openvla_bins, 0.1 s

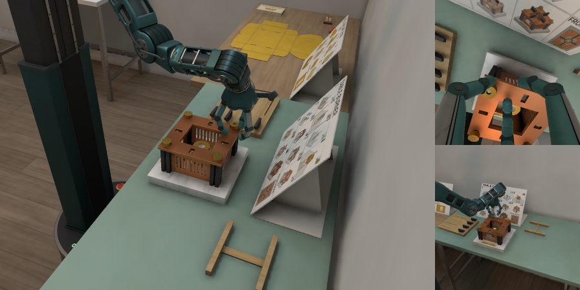R 54 -43 1068, -5 78 62, -49 52 -70, 45, tips 0 -33 154, 25 15 152, -25 15 153. Base. Camera 768, 5 -78 -62

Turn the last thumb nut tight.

121 127 128 128 127 126 69 128 128 128 128 128 128 128 128 128 128 128 128
